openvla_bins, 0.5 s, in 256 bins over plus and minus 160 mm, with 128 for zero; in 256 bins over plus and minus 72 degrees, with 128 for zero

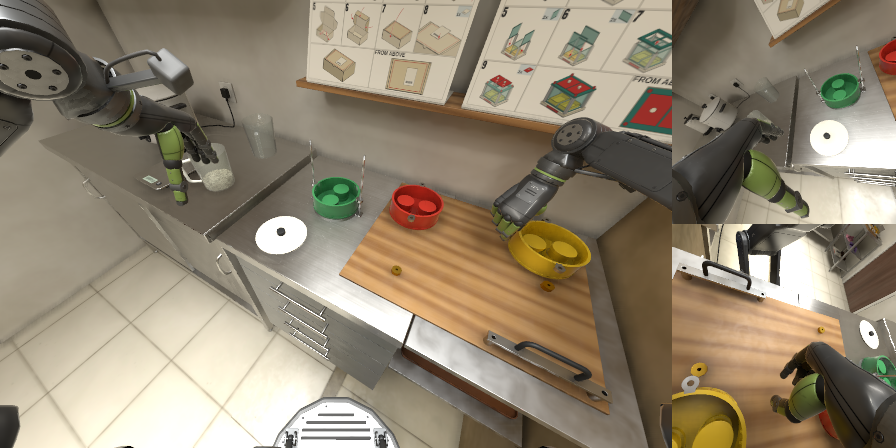R 427 19 565, 25 57 78, -83 54 -13, 16, tips 15 25 124, 15 68 126, 6 44 74, -10 41 66, -21 40 59. L -234 -82 393, 0 70 72, 0 72 -70, 96, tips 15 12 123, 21 -106 124, 4 -106 125, -13 -107 122, -28 -104 102. Base. Head 0 46. Camera 541, -1 -70 -72

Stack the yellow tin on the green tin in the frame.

186 154 129 127 128 127 41 128 128 128 128 128 128 128 128 128 128 128 128 128 128 128 128 128 128 128 128 128 255 128 128 128 128 128 128 128 128 128 128 128 128 128 128 128 128 128 128 128 128
